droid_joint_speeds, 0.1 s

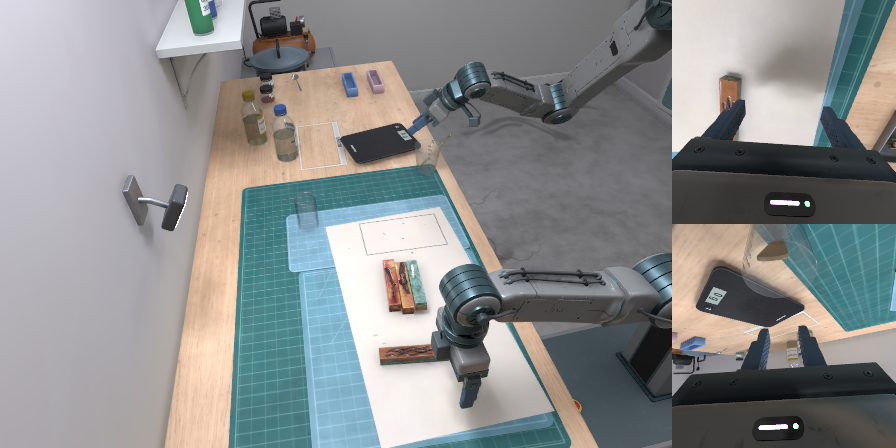R joints 7 35 118 6 -90 45, 559 -475 1041, 55 -41 -73, 60 80 0, 35. L joints 45 0 64 0 -109 -2, 724 234 977, 0 0 -100, 5 100 0, 94. Torso joints 868. Camera 959 630 1714, -10 -75 -66, -98 20 -7

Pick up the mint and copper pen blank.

[0.46, -0.17, 0.08, 0.23, -0.55, -0.02, 0.50, 0.01, -0.12, 0.00, -0.05, 0.00, -0.55, 0.41, 0.000]
